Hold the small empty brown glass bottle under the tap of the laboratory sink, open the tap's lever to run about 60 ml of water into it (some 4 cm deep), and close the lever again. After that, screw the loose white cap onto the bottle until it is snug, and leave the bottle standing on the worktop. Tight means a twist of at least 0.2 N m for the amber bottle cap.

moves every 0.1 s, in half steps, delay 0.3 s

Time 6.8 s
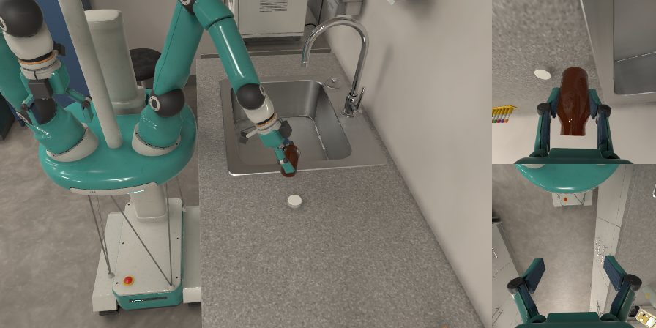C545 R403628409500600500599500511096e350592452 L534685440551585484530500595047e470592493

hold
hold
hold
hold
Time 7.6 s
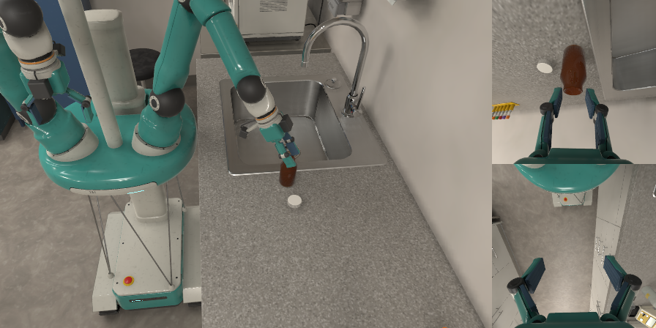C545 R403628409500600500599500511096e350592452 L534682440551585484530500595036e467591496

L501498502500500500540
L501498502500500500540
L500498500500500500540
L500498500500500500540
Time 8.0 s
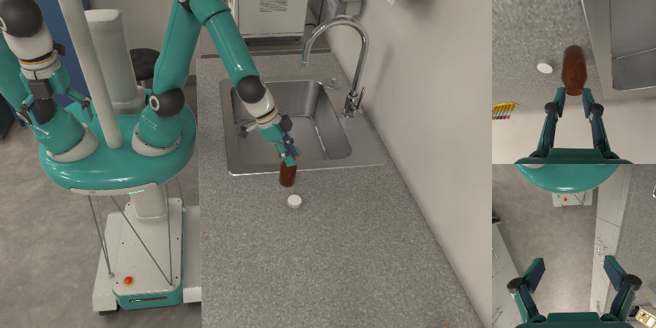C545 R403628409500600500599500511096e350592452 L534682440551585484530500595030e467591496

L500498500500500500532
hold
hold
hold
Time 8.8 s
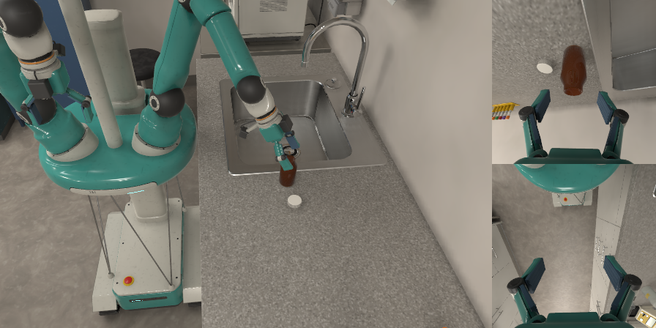C545 R403628409500600500599500511096e350592452 L534682440551585484530500595080e467592496

L499546498
L501552497
L499548498
L499536498
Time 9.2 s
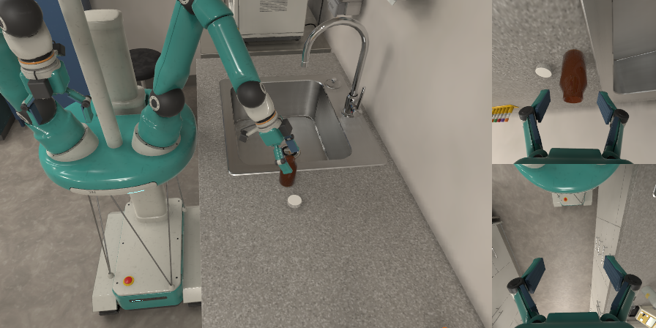C545 R403628409500600500599500511096e350592452 L534686440551585484530500595078e469592494

L497520499
hold
hold
L500496500500500500460
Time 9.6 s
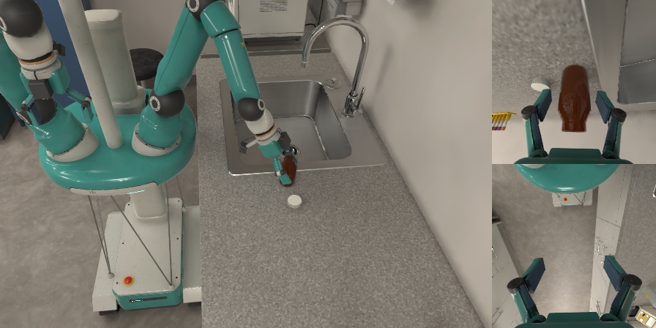C545 R403628409500600500599500511096e350592452 L534696439550585484530500595076e475594489

L500496500500500500460
L500498500500502500460
hold
L501498502500500500460
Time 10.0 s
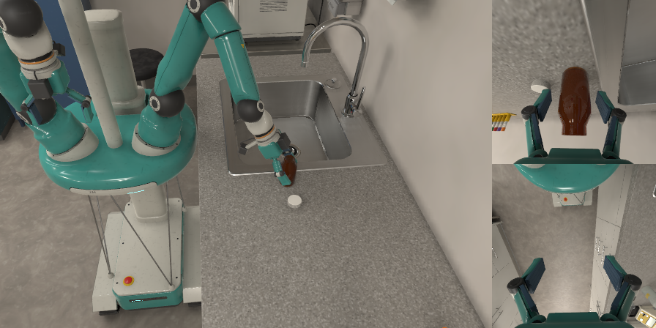C545 R403628409500600500599500511096e350592452 L534697439551585484530500595076e475595488

L501496502500500500460
L500496500500500500490
L500496500500500500490
L500496500500500500490
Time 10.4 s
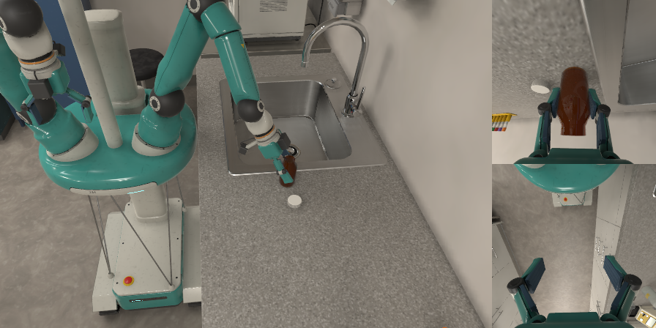C545 R403628409500600500599500511096e350592452 L534697439550585484531500595045e475595488

L500484500
L501466502
L501448502
L498438501
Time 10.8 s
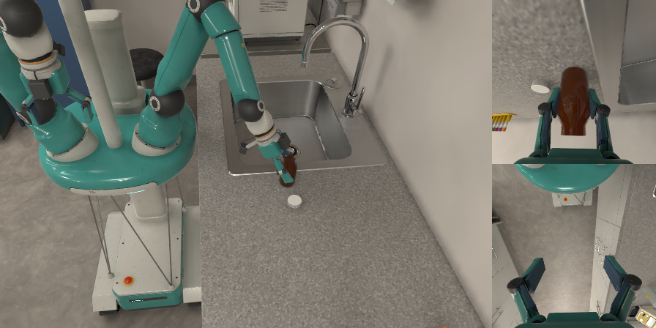C545 R403628409500600500599500511096e350592452 L534696439550585484531500595045e475595488

L500444500
L500458500
L500476500
hold
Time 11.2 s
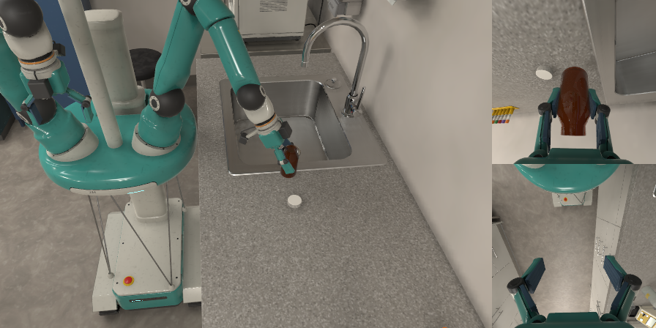C545 R403628409500600500599500511096e350592452 L534685439550585484531500595045e470592493

hold
hold
L504498519500492500500
L505498539500482500500
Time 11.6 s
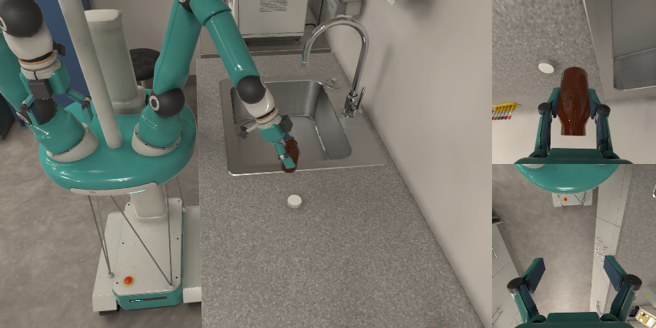C545 R403628409500600500599500511096e350592452 L534681439550585484531500595045e467592495

L507496559500474500500
L510496571500468500500
L512496577500464500500
L510496578500464500500
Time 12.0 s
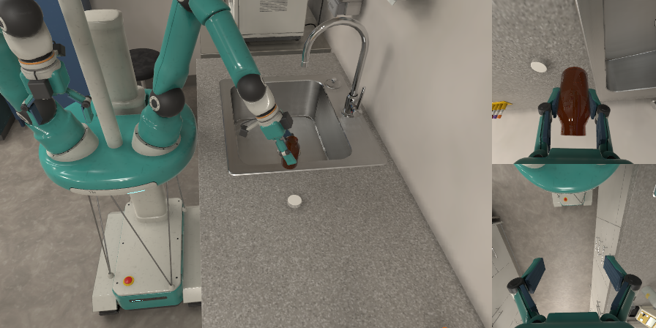C545 R403628409500600500599500511096e350592452 L534682444551585488523500597045e466591496

L510494578502464499500
L512494577502464499500
L511496575500462500500
L510496574500462500500
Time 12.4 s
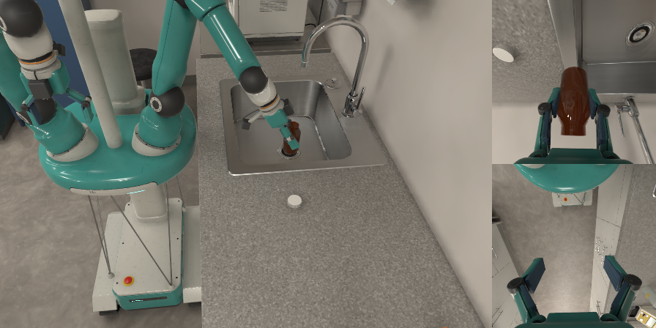C545 R403628409500600500599500511096e350592452 L536681459553585499500501600045e462590499

L510496574502464499500
L511496575502464499500
L509496576500464500500
L509498576501464502500
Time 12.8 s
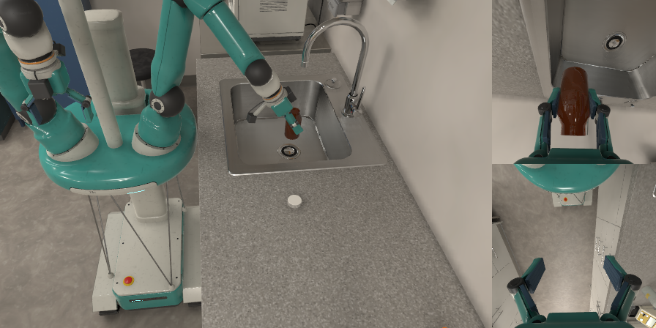C545 R403628409500600500599500511096e350592452 L539681477551585516470501595045e460590499

L510508578503464501500
L511522580502464499500
L512542577500466500500
L514560573500470500500
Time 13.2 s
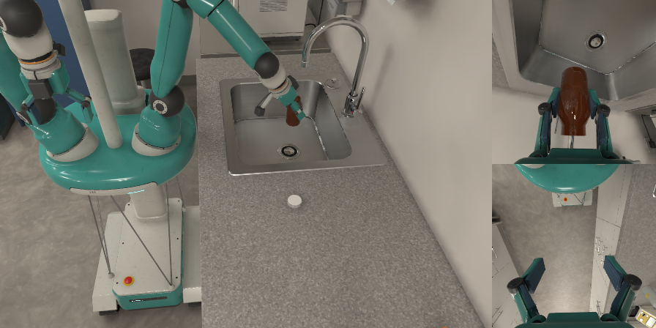C545 R403628409500600500599500511096e350592452 L541681494544585529445500584045e460589497

L512576563502476499500
L511588552502480499500
L509594541500486500500
L509596534500488500500
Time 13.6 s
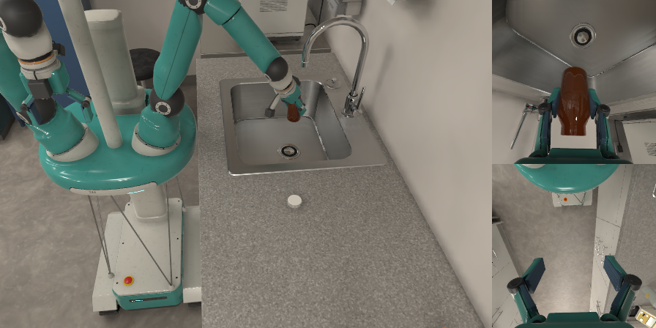C545 R403628409500600500599500511096e350592452 L544692510536585539427500568045e469592494

L509596530500490500500
L508592528500492500500
L506576522499492498500
L504554514499494498500
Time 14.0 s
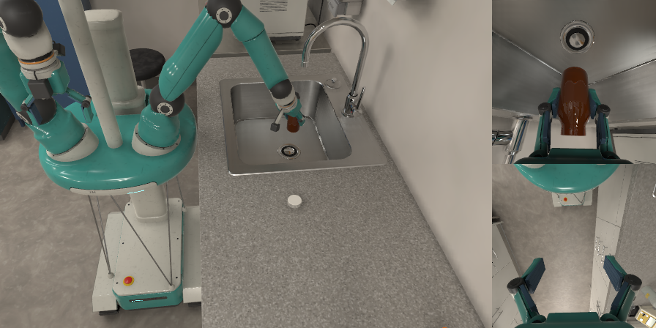C545 R403628409500600500599500511096e350592452 L546712520531585543419500559045e486601495

L501526506
hold
L500498500
hold
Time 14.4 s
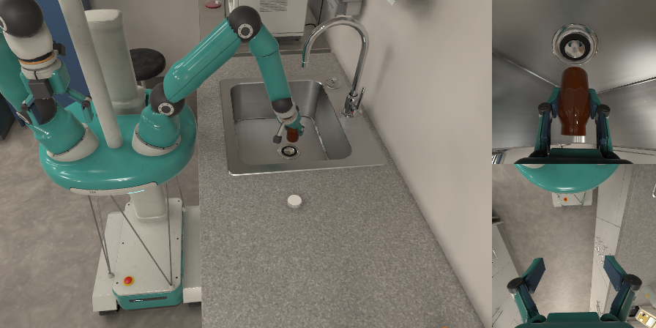C545 R403628409500600500599500511096e350592452 L547727524529585544416500554045e499612497

L499502498
L502516492
L506530482
L507540481
L506540482
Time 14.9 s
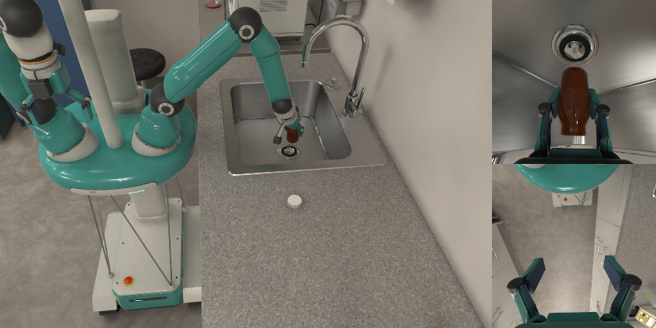C545 R403628409500600500599500511096e350592452 L547728524529585544416500555045e500613497

L503534489
L502526496
L500514500
L498502501500500500529
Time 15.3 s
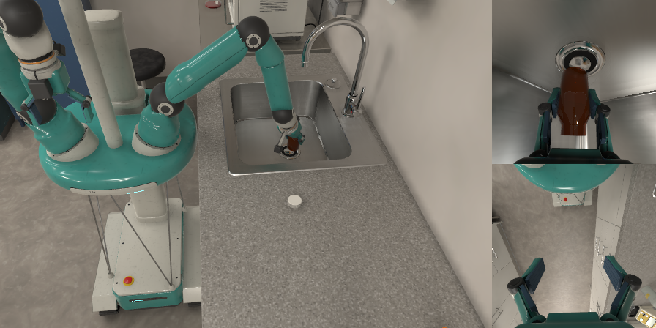C545 R403628409500600500599500511096e350592452 L548736520529585544416500555045e506619495

R501498502
hold
hold
hold
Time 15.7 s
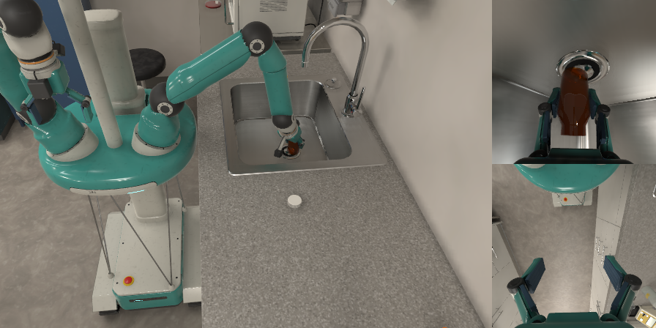C545 R403628409500600500599500511096e350592452 L549739520529585545416500555045e508622495

hold
hold
L500498500
hold
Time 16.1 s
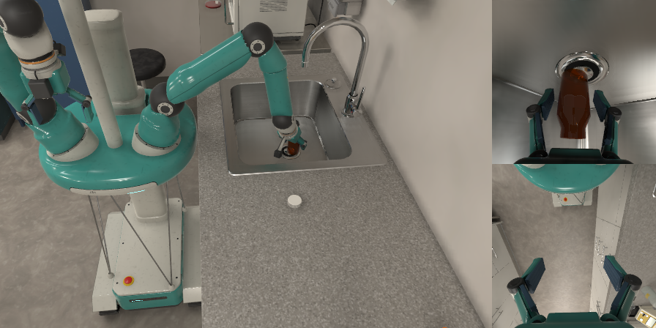C545 R403628409500600500599500511096e350592452 L548740520529585544416500555074e508622495

hold
L495480491
L488458479
L483432468
L482416462502502499500
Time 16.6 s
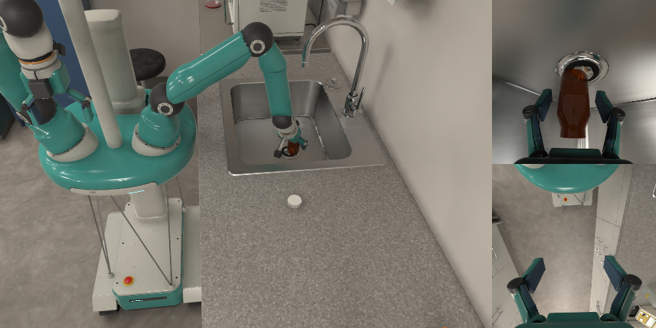C545 R403628409500600500599500511096e350592452 L548739520529585544416500555074e508622495

L493406462503506498500
L510402466506508499500
L524400469508510498500
L533400473507512496500
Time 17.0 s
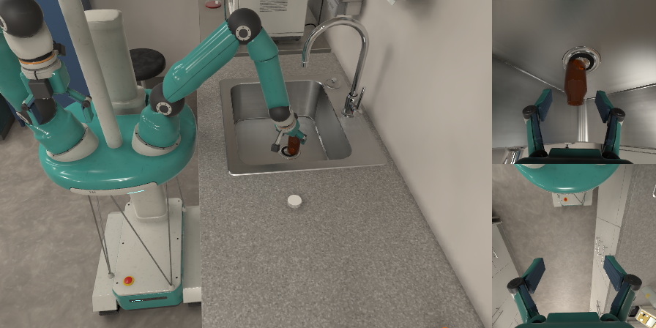C545 R403628409500600500599500511096e350592452 L545724513531584545417501556074e499612492

L539402476509514495500
L543404479509514495460
L554408481509514495500
L564414487509514495500
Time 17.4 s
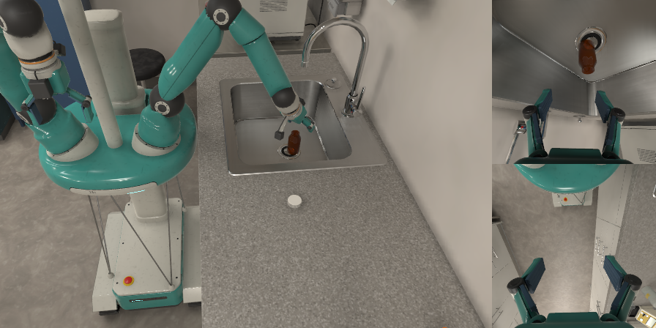C545 R403628409500600500599500511096e350592452 L550703506537581546422500563074e486601491

L575422492510514494500
L582430497510514494500
L587438501510514494500
L590444506510514494500
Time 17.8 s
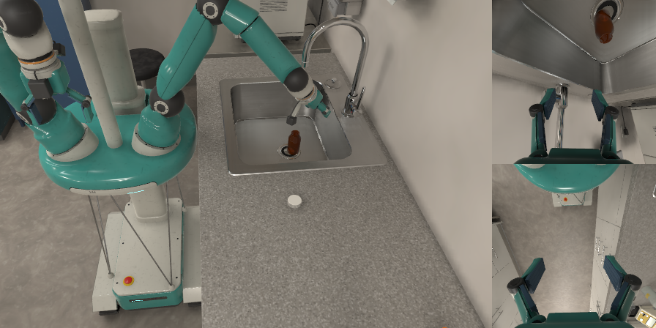C545 R403628409500600500599500511096e350592452 L561686503544577547428498569063e481597491

L591456511508514493500
L585472514506512494500
L569500521504508495500
L553524529
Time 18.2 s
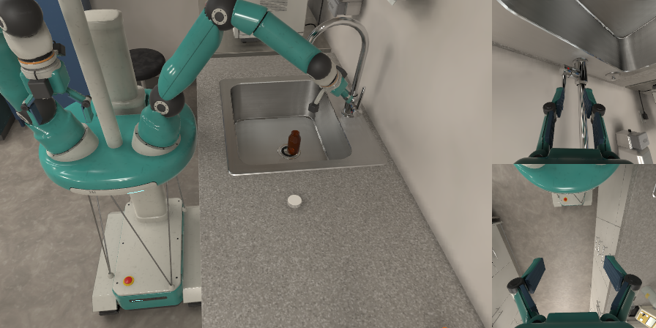C545 R403628409500600500599500511096e350592452 L582671503552571547436495577034e486601490

L540534527
L529530525
L515518514
hold
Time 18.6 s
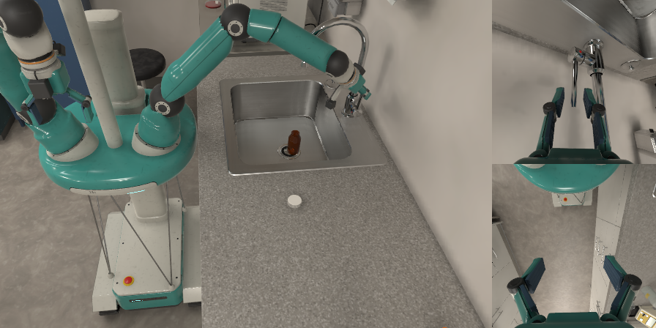C545 R403628409500600500599500511096e350592452 L595672507556569546440495580034e495608490

hold
L498498501502500499466
hold
hold
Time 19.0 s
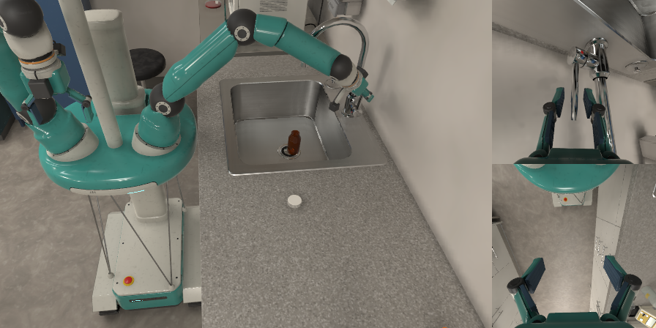C545 R403628409500600500599500511096e350592452 L599676510556569546440495580034e499611490

L500498500
hold
hold
hold
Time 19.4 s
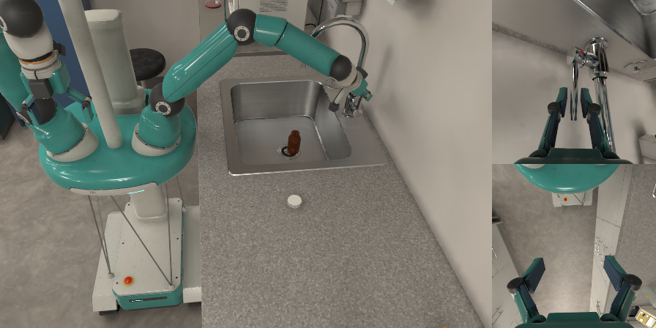C545 R403628409500600500599500511096e350592452 L598676510556568547440495580017e499611490

hold
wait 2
L489498502502500485500
L479498501504500467500
L472500500502500461500
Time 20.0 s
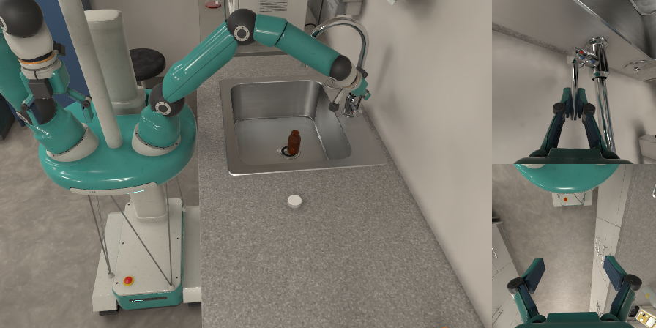C545 R403628409500600500599500511096e350592452 L598676510556568547440495580010e499611490

L472502500503500466500
L481502500500500481500
hold
hold
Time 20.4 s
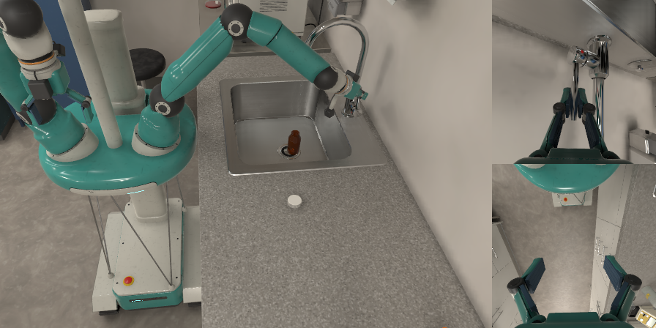C545 R403628409500600500599500511096e350592452 L595676509569554549440504580010e495607491

hold
hold
hold
hold
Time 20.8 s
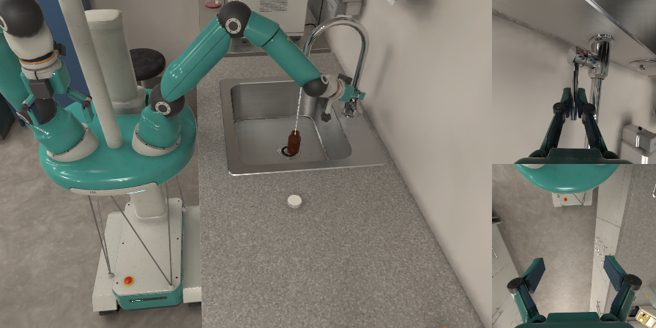C545 R403628409500600500599500511096e350592452 L594676509574547549441508580010e494606491

hold
hold
hold
hold
